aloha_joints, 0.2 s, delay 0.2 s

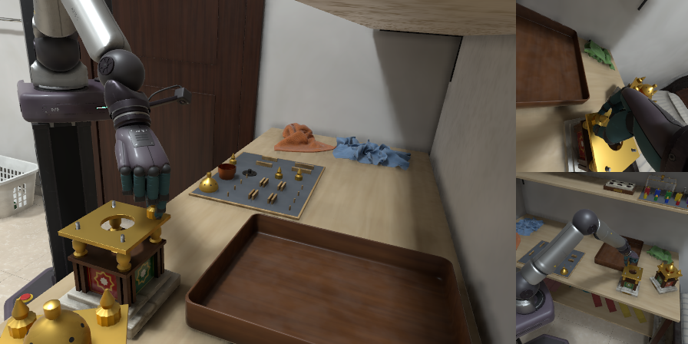R joints 4 49 13 82 -42 16 39, 706 59 174, 1 0 -100, 100 0 1, 9, tips 14 30 124, 16 65 126, 7 45 70, -10 42 62, -21 41 55. Torso joints 734. Camera 1263 -113 472, -77 52 -37, 53 84 8
[0.062, 0.849, 0.223, 1.423, -0.727, 0.285, 0.675, 0.10, 0.014, 0.030, 0.124, 0.016, 0.065, 0.126, 0.007, 0.045, 0.070, -0.010, 0.042, 0.062, -0.021, 0.041, 0.055, 0.734]

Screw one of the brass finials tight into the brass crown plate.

[0.061, 0.849, 0.222, 1.423, -0.727, 0.287, 0.676, 0.17, 0.010, 0.026, 0.124, 0.020, 0.068, 0.125, 0.007, 0.045, 0.069, -0.010, 0.042, 0.062, -0.021, 0.041, 0.055, 0.734]
